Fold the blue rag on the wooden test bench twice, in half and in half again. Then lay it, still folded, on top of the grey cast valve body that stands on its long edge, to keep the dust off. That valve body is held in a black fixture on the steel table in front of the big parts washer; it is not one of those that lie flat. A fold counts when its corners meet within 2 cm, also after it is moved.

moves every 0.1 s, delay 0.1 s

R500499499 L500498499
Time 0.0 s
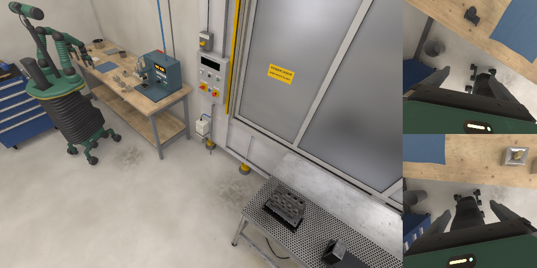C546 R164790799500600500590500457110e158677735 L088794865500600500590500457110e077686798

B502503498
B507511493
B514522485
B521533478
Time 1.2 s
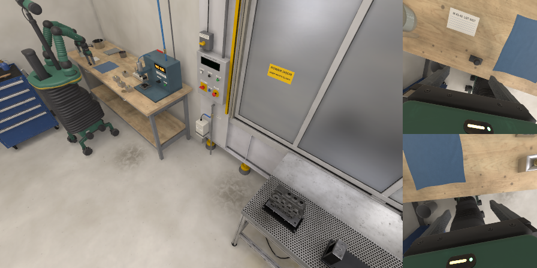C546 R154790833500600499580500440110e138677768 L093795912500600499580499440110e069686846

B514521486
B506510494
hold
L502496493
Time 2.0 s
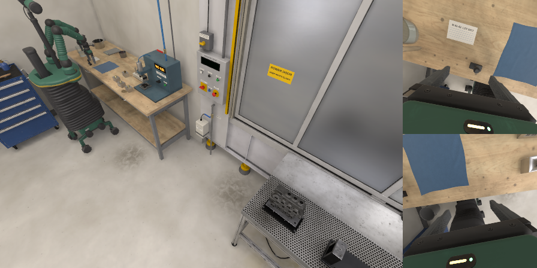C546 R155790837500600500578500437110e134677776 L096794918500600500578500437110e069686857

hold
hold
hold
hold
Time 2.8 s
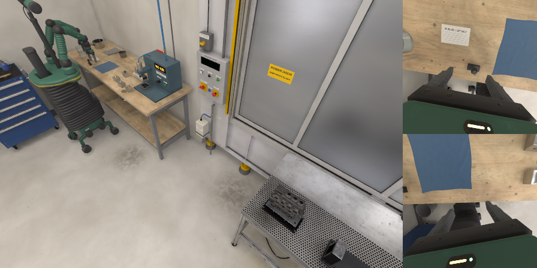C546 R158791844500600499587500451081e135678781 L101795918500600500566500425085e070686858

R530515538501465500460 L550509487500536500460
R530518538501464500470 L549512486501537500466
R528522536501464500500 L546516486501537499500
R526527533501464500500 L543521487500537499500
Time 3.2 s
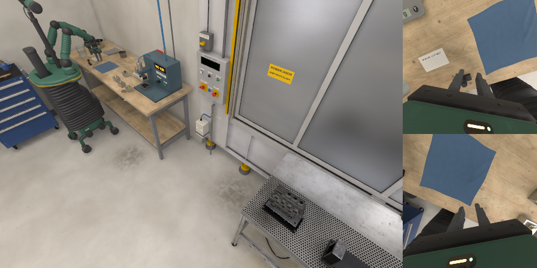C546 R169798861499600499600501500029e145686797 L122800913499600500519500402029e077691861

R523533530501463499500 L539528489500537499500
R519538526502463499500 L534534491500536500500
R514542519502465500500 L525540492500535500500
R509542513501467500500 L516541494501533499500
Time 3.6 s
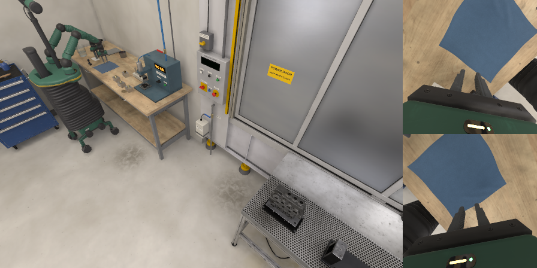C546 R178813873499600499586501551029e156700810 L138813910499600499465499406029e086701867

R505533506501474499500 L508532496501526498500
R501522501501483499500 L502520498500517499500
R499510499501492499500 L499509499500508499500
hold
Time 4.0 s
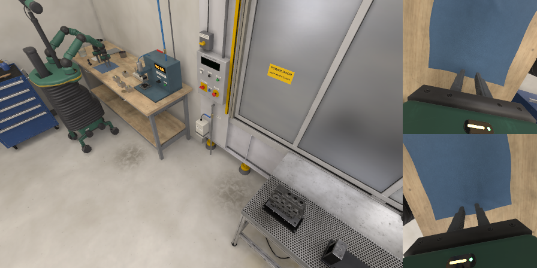C546 R180826876499600499565501576029e162711815 L142826909500600499436499423029e090709873

hold
R499498499
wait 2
R499498499 L499498499
R499497498 L499497498
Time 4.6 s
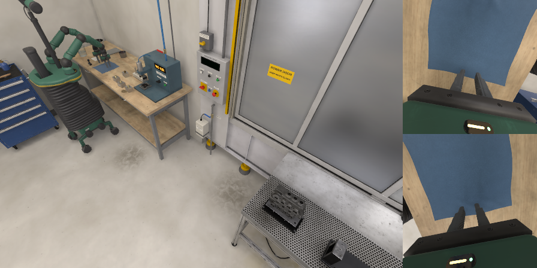C546 R180826876500600500564500576029e162711816 L142826909500600500436500423029e090710873

hold
hold
hold
R501503498 L500504499
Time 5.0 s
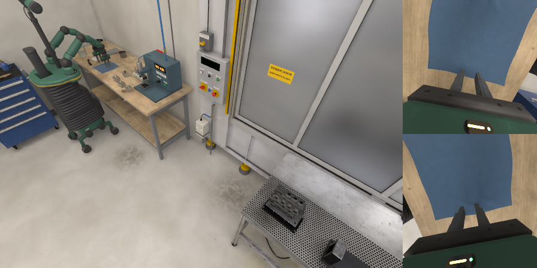C546 R180826876500600500565500576029e162710815 L141826908500600500436500423029e090709873

R502508497 L501509499
R502515497 L502515499500501500500
R501518498500501500500 L501518499
R500515499 L500516499501501500500
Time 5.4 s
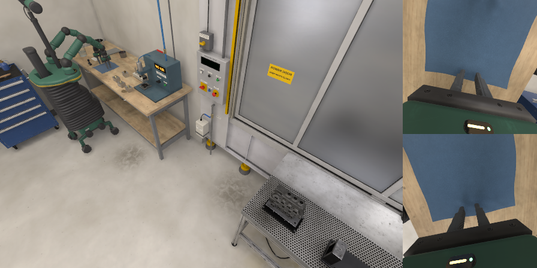C546 R181831875500600500565500576029e163712816 L142831908500600499435500424029e091712874

R499509499 L499510499
R499503499
L498500499500500500500
hold
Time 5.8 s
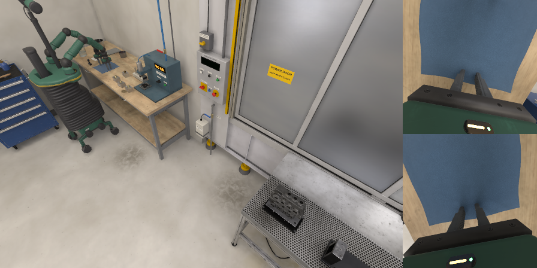C546 R181835875500600500565500576029e163715818 L142835908500600500435500424029e093715875

hold
R499500499500500500490 L499500499500500500490
R499500498500500500490 L499500499500500500490
R499500499500500500490 L499500500500500500490
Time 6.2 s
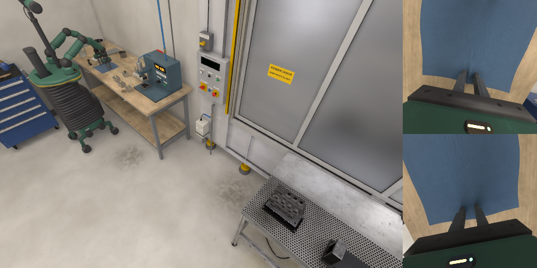C546 R181835875500600500565500576020e163715818 L142835908500600500435500424019e093715875

R501500500500500500491 L500500500500500500490
R501500500500500500492 L500500500500500500494
R501500500500500500495 L500500501500500500495
R500500499 L499500500
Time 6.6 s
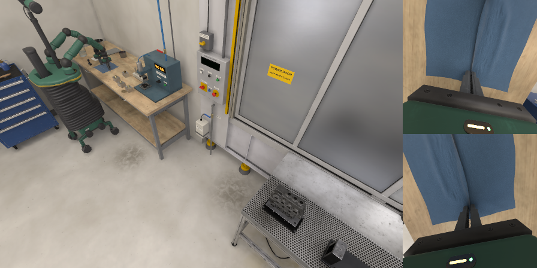C546 R181835875500600500565500576003e164715818 L142835908500600500435500424002e093715875

L499500499
R499495498 L499496499
R499492498 L499492499
R500492499 L499492499
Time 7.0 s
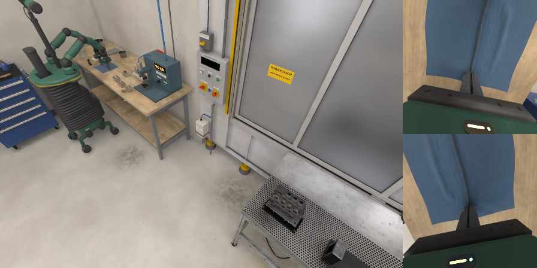C546 R181834875500600500565500576003e163715818 L142834908500600500435500424002e093715875

hold
hold
hold
hold
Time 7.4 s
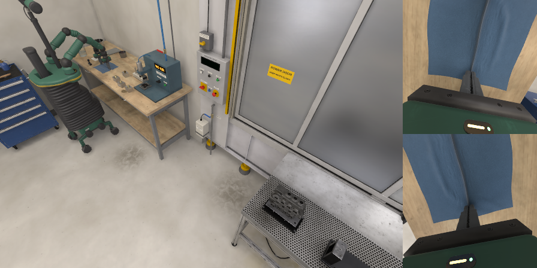C546 R181833875500600500565500576003e163714817 L142833908500600500435500424002e092714875

Re509504497
Re518507492
Re522509490
Re522511490
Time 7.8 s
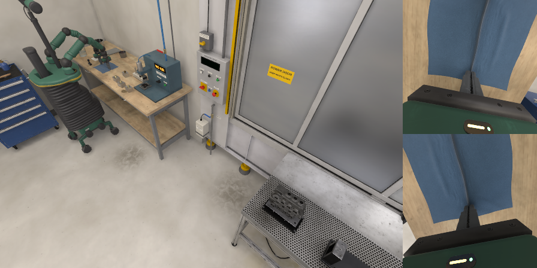C546 R181833875500600500565500576003e167715815 L142833908500600500435500424002e092714875

Re522513490
R500494500501500500500e517508490 L500494500
R502480502502500499500 L502479502502500499500
R505464505504500497500 L505464506504500497500
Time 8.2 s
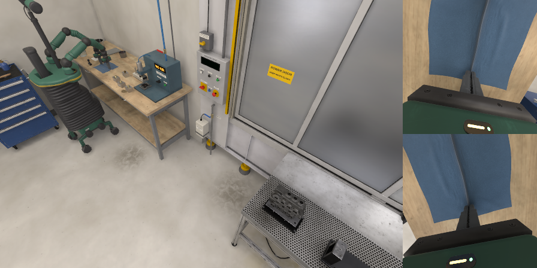C546 R181831875500600501565500576003e175718811 L142831909500600500435500424002e092713875

R509453510505500495500 L509453510505500495500
R512450514506500494500 L512449514506500494500
R515451517507500494500 L515451517507500494500
R516456517507500494500 L516457517507500494500
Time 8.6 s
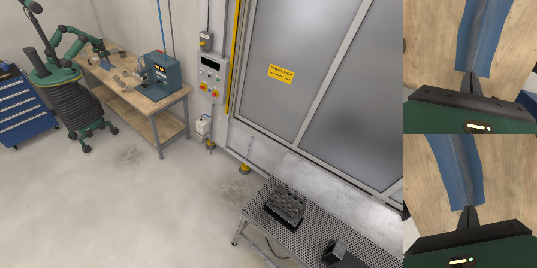C546 R186812880507599509565489575003e172709806 L147812914507599508435511425002e088704870

R514465515507500494500 L515465515507500493500
R509475509507500493500 L509475509507500493500
R498489497507500493500 L498488498508500494500
R486501485507500494500 L486501486507500494500
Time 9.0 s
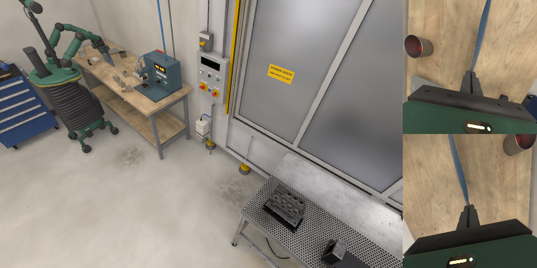C546 R191799886516597519563475573003e169702802 L152800919517597519437525427002e084698866

R477512474506500495500 L477512474506500495500
R472520469504500496500 L472520468504500496500
R471525467 L470525467
R471528468 L471529469
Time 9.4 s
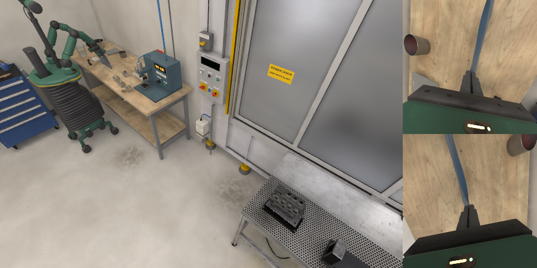C546 R181806875522594527561465571003e160693797 L142806909523594526439535429002e080690857

R472531469 L472531470
R473533470e482501513 L473533470
R475532472e479504518 L474532471
R477530474e474506521 L477529474
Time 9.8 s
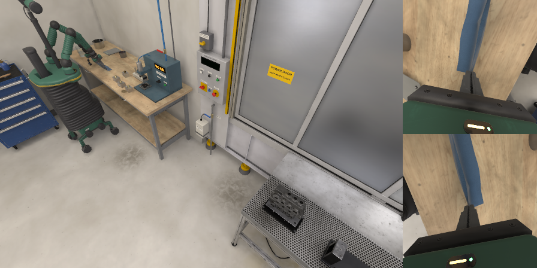C546 R170820862522594526561465571003e151690800 L131820896523594526439535429002e083689852

R479525477 L480524478
R483520480 L483520482
R488515485 L487515486
R493511491 L492510490
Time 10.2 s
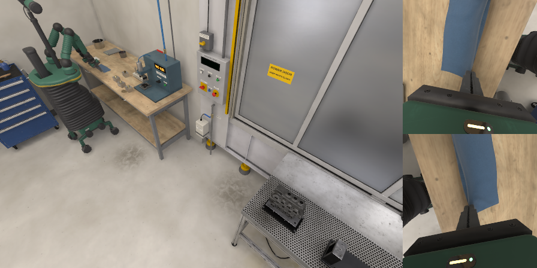C546 R162830853522594526561466571003e143693806 L123830887523594526439534429002e093692846

R496506496 L496505495500500501500
R498501498
hold
hold
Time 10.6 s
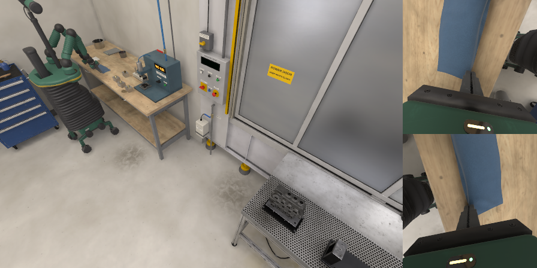C546 R161833852522594526561466571003e147695808 L122833885522594526439534429002e097694845

hold
Re504501500
Re510501498
R500498499500500500530e511502497 L499498499500500500530
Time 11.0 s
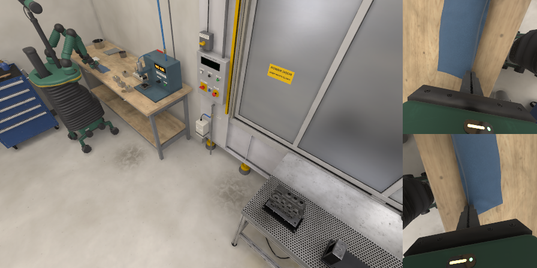C546 R161832852522594526561466571003e147695808 L122832885522594526438534429002e097694845

Re506501498
R499497499 L499497498
hold
R500496497498500501500e497498498 L499496498499500500500
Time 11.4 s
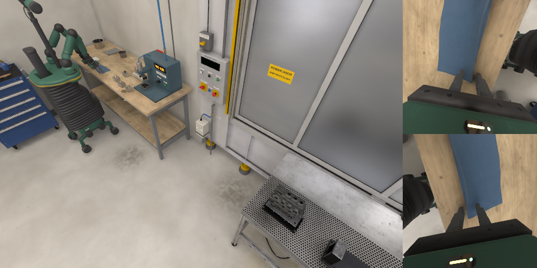C546 R161832852522594526561466571033e150695807 L122832885522594526438534429032e096694845

R500493494495501503500e492494496 L499493497496500503500
R497487498495502506500e493492493 L500488499495502506500
R492482500497508509500e512492483 L506482505494509508500
R487481496497516513500e528495476 L515479510493516510500e463500542
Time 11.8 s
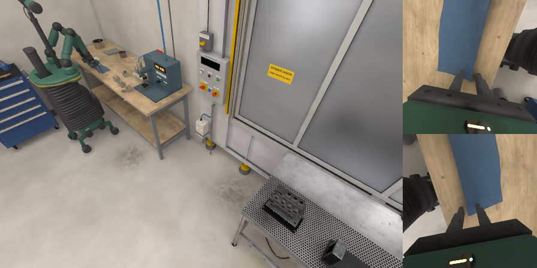C546 R161828851517596520565473571033e147692804 L122829885517596520435526429032e090691848

R480482496497528516500 L529480514492529511500e474513546
R473486500498539517500 L542484513491541512500e493528547
R471491509499547515500 L549490509491548511500e509539543
R472495518501551511500 L550495503492551508500
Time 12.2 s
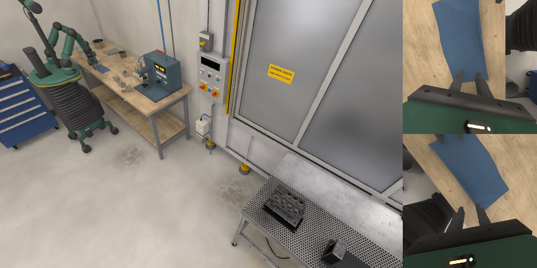C546 R152822850503599513593492535033e155690797 L136821891506600503406506465032e080696866

R477499526503551506500 L545499496495552504500
R484502532504549502500 L537502490497550501500
R492505531504544499500 L527504488499544500500
R498506527504537498500 L519507488500537500500
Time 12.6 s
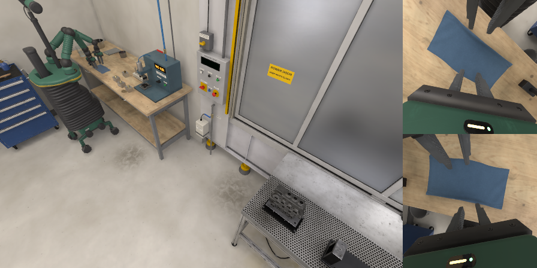C546 R143822862505599514593500463033e145691804 L154822890497600494407500537032e089713876

R502506519503525498500 L512507492500525500500
R503506512502514499500e494509511 L506506494500514500500
R502503505502506499500e501506506 L502503497500506500500
R501500500e502502502
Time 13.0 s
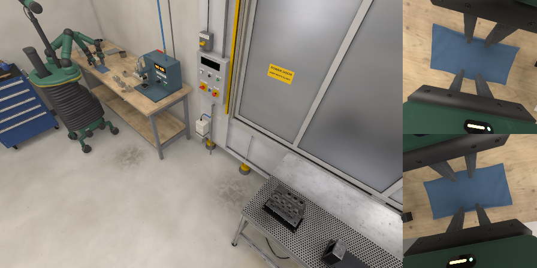C546 R144826870512598514576500435033e137696812 L158825887495600495424500565032e094719877

Re501501501
hold
R500499499
R502501500 L501501500
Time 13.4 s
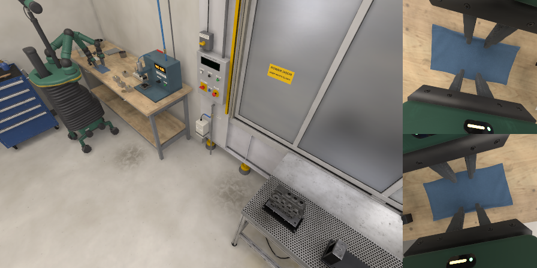C546 R144826870513598515576500435033e137696812 L158825887495600495424500565032e094720877

R503503501 L503504501
R503508501 L503509501500501500500
R502512501500501500500 L502512500
R501513500 L501514500
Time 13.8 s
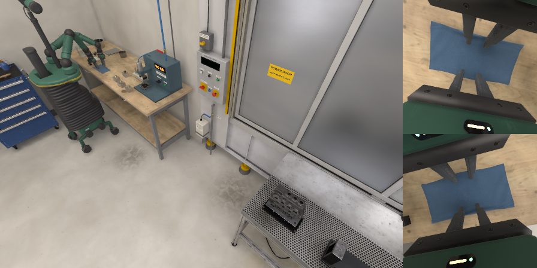C546 R145829871513598515576500435033e138698814 L159829888495600494425500566032e095722877

R500512499 L500514499
R500510498e504508507 L500510499
R500506499e506506504 L500506499
hold
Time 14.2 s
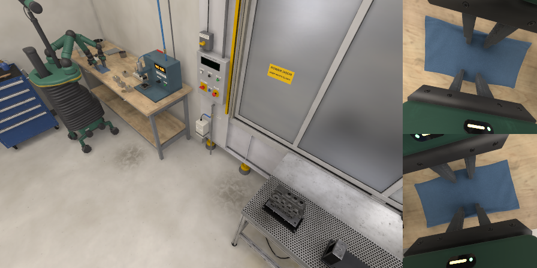C546 R145834871513598514575500434033e138701817 L160834888495600494425500566032e097725878

R499500499
hold
hold
hold
R499500500500500500490 L499500499500501500490
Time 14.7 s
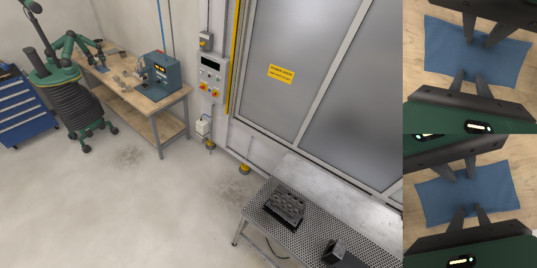C546 R145834871513598515575500434033e138702818 L160834888495600495425500566032e097726878

R499500500500500500490 L499500499500501500490
R499500499500500500490 L499500499500500500490
R500500498500500500490 L500500499500500500490
R501500498500500500490 L500500499500500500493
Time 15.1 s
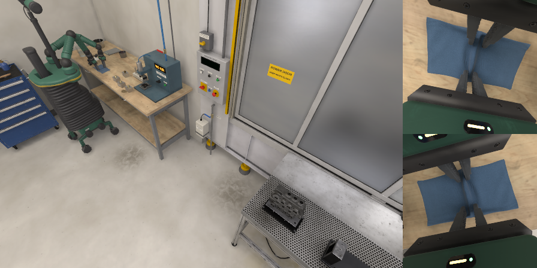C546 R145834871513598515575500434016e138702818 L160834888495600495425500566013e097726878

R501500498500500500493 L501500498500500500494
R501500498500500500494 L500500499
R500500499500500500495
R500497499 L499496499
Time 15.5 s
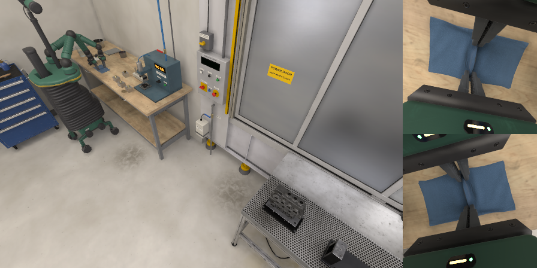C546 R145834871513598515575500434004e138702817 L160834888495600495425500566008e097726878

R500494499 L499493499
hold
hold
R499498499 L499498499
